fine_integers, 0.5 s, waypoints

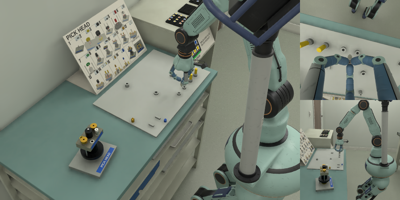R 368 -18 67, 0 0 -100, 10 99 0, 7, tips 0 -12 132, 10 5 132, -10 5 132. Base. Camera -285 889 1041, 49 -52 -70, -72 -69 1
36818,-1825,6692,1639,31367,-56,715,0,-1197,13224,992,534,13228,-1011,547,13218,0,0,0

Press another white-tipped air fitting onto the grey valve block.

36284,9331,10235,597,31487,-17,0,0,-540,12774,42,33,12526,-58,43,12516,9,-14,0
